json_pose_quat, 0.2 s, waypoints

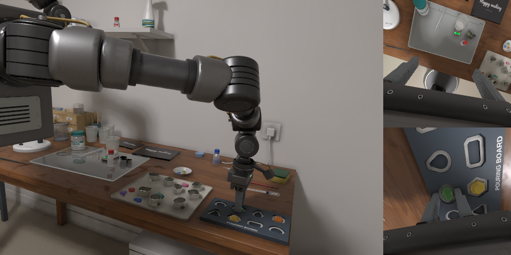R 550 -487 786, 0 0 -100, -99 -14 0, 31. L 425 201 1161, 25 7 -97, 28 -96 0, 110. Base. Camera -191 -743 1209, 83 51 -22, 54 -84 6
{"right": {"position": [0.550, -0.487, 0.786], "rotation": [0.000, -0.755, 0.655, 0.001], "gripper": 0.031}, "left": {"position": [0.425, 0.201, 1.161], "rotation": [0.018, -0.982, -0.140, -0.129], "gripper": 0.110}, "base": [0.000, 0.000, 0.000]}

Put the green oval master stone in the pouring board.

{"right": {"position": [0.549, -0.486, 0.789], "rotation": [0.000, -0.756, 0.655, 0.000]}, "left": {"position": [0.425, 0.200, 1.161], "rotation": [0.017, -0.982, -0.139, -0.127]}, "base": [0.000, 0.000, -0.001]}
